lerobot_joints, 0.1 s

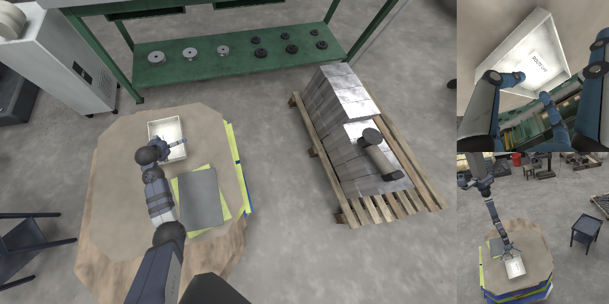R joints -57 22 82 0 -72 0, 303 469 586, 29 44 -85, 47 71 53, 39, tips 0 -28 146, 113 0 131, 0 28 146, -114 0 129. Torso joints 142. Base. Camera 246 32 1285, 30 21 -93, 57 -82 0
{"j1.pos": -57.2, "j2.pos": 21.9, "j3.pos": 82.1, "j4.pos": 0.4, "j5.pos": -72.3, "j6.pos": 0.0, "grip.pos": 26, "thumb_x.pos": 0.0, "thumb_y.pos": -27.9, "thumb_z.pos": 146.1, "index_x.pos": 112.6, "index_y.pos": 0.0, "index_z.pos": 131.0, "middle_x.pos": 0.0, "middle_y.pos": 27.6, "middle_z.pos": 146.3, "ring_x.pos": -114.4, "ring_y.pos": 0.2, "ring_z.pos": 129.1, "t1.pos": 141.8, "forward.pos": 0.0, "left.pos": 0.0, "turn_left.pos": 0.0}

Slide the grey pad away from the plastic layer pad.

{"j1.pos": -57.0, "j2.pos": 21.3, "j3.pos": 82.9, "j4.pos": 0.0, "j5.pos": -72.6, "j6.pos": 0.1, "grip.pos": 27, "thumb_x.pos": 0.0, "thumb_y.pos": -27.8, "thumb_z.pos": 146.1, "index_x.pos": 115.6, "index_y.pos": 0.0, "index_z.pos": 128.0, "middle_x.pos": 0.0, "middle_y.pos": 28.6, "middle_z.pos": 146.2, "ring_x.pos": -114.5, "ring_y.pos": 0.2, "ring_z.pos": 129.0, "t1.pos": 141.8, "forward.pos": -3.3, "left.pos": -5.5, "turn_left.pos": -0.7}
